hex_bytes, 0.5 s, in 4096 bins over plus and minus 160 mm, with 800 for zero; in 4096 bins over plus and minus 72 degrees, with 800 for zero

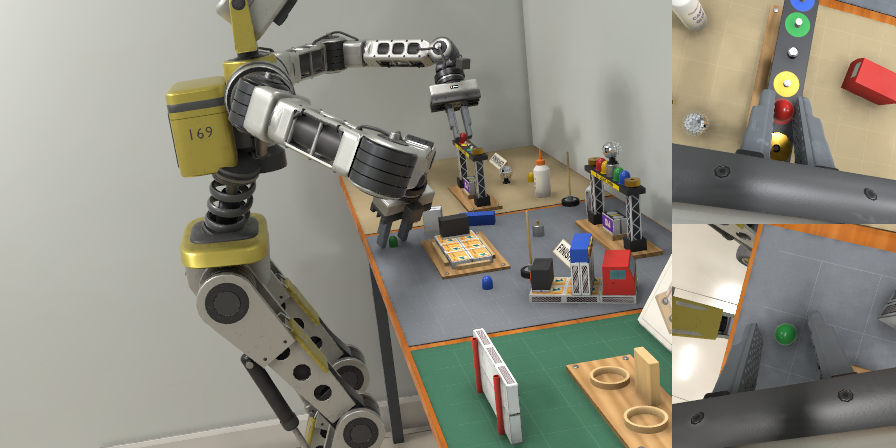R 38 524 1605, -28 86 43, 85 1 53, 40. L 232 404 1917, 5 82 -57, -100 0 -9, 17. Base. Camera 542, -4 29 96, 99 14 0

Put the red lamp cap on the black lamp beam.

7FB8018048048007F8DDA8008008008007FF801BC9800800800
